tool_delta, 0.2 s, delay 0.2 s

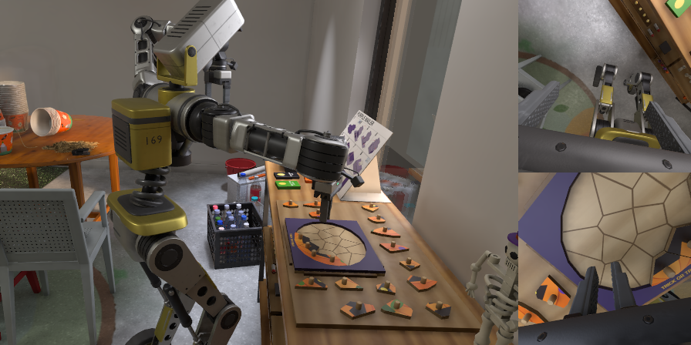R 219 478 971, 0 100 0, -47 0 -88, 18. L -141 239 1369, 0 100 0, 61 0 -79, 110. Base. Camera 549, 2 34 94, 100 -6 0

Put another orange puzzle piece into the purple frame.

R451400500500499515500 L500500500 B500500500
